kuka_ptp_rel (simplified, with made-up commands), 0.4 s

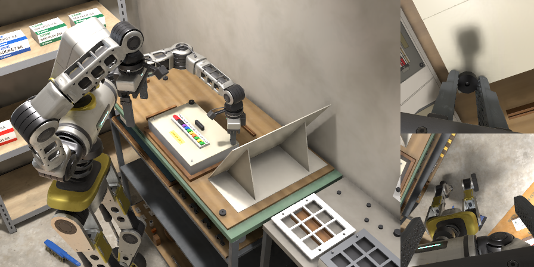R joints 169 27 -123 80 -27 114 -134, 297 -166 533, 0 0 -100, 0 -100 0, 110. L joints 88 45 -95 87 89 -84 -129, 501 244 94, 0 0 -100, -17 99 0, 23. Torso joints 468. Base. Camera 664 -1083 1281, -16 74 -66, 98 19 -3

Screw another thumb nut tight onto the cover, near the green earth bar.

R: PTP_REL {A1 0.02, A2 -0.11, A3 0.04, A4 -0.04, A5 0.06, A6 0.00, A7 0.06}
L: PTP_REL {A1 -0.06, A2 0.12, A3 0.11, A4 -0.09, A5 0.17, A6 -0.01, A7 -11.61}
L: GRIP(37.5)
